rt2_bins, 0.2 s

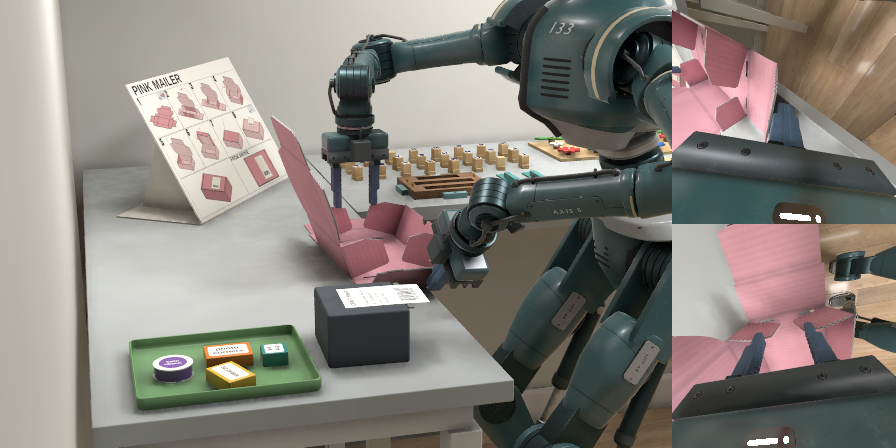R 431 -107 880, 1 0 -100, -100 -4 -1, 55. L 389 215 825, 16 -65 -74, -2 75 -66, 0. Base. Camera 927 1766 1384, -23 -93 -27, -97 24 -2

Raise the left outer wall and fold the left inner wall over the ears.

0 128 133 124 128 128 128 178 145 128 129 127 118 138 255 128 128 128
